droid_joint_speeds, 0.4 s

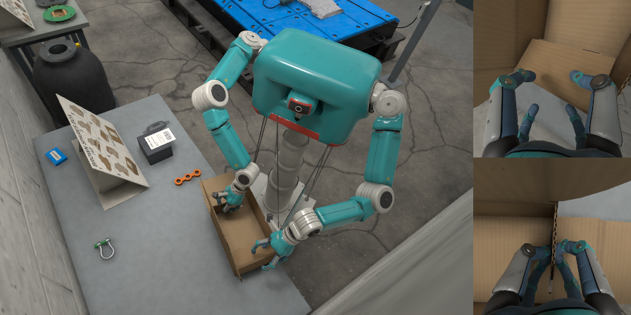R joints 95 15 -117 80 79 -59 -99, 495 -82 878, 32 -22 -92, -94 -22 -27, 0, tips 0 -5 120, 10 0 117, 0 8 122, -9 0 117. L joints 44 26 -32 81 45 -70 58, 600 142 939, 45 -34 -83, -86 -41 -30, 71, tips 0 43 123, 41 0 123, 0 -41 123, -42 0 123. Torso joints 528. Base. Camera 965 198 1953, -53 -28 -80, -52 85 5

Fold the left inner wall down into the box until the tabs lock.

[0.00, 0.00, 0.00, 0.00, 0.00, 0.00, 0.00, 1.00, 0.000, 0.000, 0.000, 0.000, 0.000, 0.000, 0.000, 0.000, 0.000, 0.000, 0.000, 0.000, 0.08, -0.09, -0.15, -0.27, 0.01, 0.17, -0.42, 0.56, 0.000, -0.014, 0.000, -0.017, 0.000, 0.000, 0.000, 0.018, 0.000, 0.019, 0.000, 0.000, 0.000, 0.000, 0.000, 0.000]
